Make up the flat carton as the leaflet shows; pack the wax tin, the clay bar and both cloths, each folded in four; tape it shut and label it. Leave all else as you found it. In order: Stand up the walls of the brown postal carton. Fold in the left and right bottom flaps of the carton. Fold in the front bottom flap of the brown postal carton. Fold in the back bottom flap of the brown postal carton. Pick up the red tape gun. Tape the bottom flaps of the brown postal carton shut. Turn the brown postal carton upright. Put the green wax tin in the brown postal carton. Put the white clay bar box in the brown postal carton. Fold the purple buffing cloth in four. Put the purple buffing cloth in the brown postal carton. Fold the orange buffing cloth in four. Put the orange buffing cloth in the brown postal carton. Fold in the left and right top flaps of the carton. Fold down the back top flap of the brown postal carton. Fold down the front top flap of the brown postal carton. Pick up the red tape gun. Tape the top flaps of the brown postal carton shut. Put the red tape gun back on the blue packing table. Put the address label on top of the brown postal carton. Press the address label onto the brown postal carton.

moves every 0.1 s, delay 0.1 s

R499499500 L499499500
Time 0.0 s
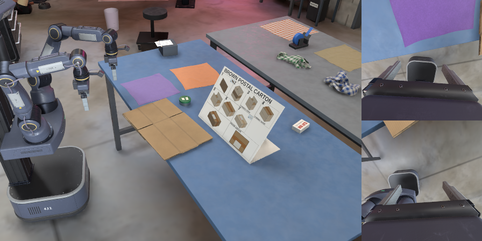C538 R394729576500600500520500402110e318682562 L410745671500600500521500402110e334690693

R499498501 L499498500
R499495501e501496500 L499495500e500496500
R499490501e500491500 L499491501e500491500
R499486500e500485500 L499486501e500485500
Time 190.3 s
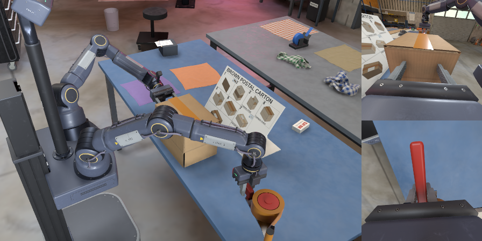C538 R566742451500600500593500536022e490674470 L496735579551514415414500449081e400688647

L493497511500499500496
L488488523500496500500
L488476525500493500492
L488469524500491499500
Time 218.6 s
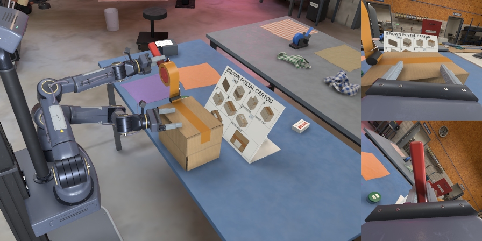C538 R485687609586500552528416453022e373685531 L503721540596505527528500404100e424755588

R499503501500500500500e499503502
R499501500
R499501501499500499500
R499501501499500499500
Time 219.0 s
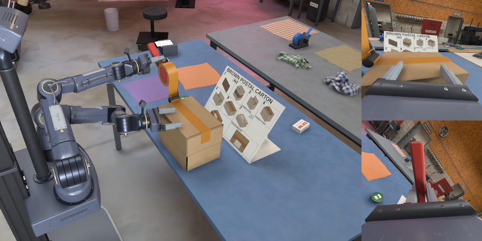C538 R484688611586500552528416453022e373686531 L503721540596505528528500404100e423755588

R499501501
R499501501499500499500
R499501501499500499500
R499502501499500499500
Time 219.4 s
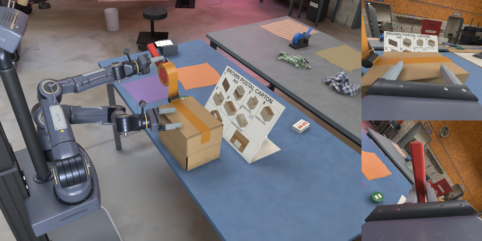C538 R484689612586500552528415454022e373686532 L503721540596505528528500404100e423755588

R498503500499500499500
R498503500499500499500
R499502500498500499500
R500502500498500498500
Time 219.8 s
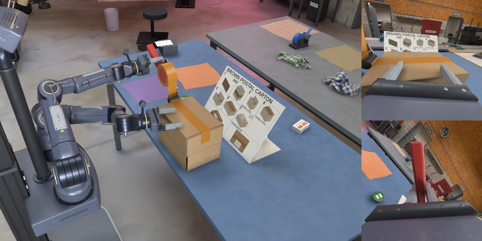C538 R483691613586500552527415455022e373687532 L503721540596505528528500404100e423755588

R500502500498500498500
R499503500
R499502499
R499503499498500499500
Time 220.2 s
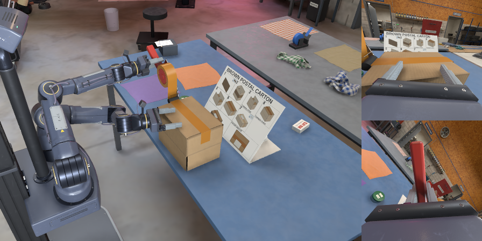C538 R483692614586500552526414456022e373689533 L503721540596505528528500404100e423755588

R499503499
R500504498
R500505498
R500505498
